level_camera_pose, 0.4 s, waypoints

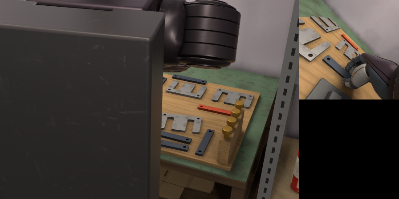R -73 676 1161, 2 100 0, 42 -1 91, 22, tips 13 22 104, 20 57 106, 5 56 105, -8 34 55, -18 33 50. Base. Camera 700, 1 51 86, 100 -1 0
R482669540502600500542499591022t500500500i500500500m500500500r500500500l500500500 B500500500

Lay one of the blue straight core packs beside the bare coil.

R481670540502600500542499591004t500502500i499490499m500496500r500501499l500500499
